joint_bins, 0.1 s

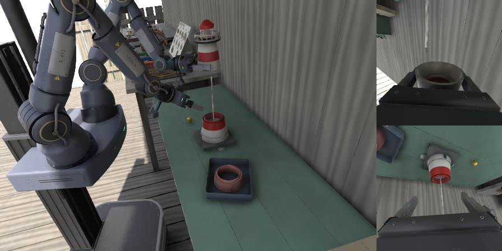R joints -42 40 -17 122 -15 -21 1, 468 65 243, 57 51 -64, -66 75 0, 110. L joints 18 29 8 125 -34 -60 -8, 568 194 362, 95 -33 1, 33 95 0, 96. Torso joints 535. Base. Camera 504 -783 661, -5 85 -52, 99 0 -10

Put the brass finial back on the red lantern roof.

138 110 137 135 115 138 130 255 126 137 129 127 127 124 124 200 128 128 128 128
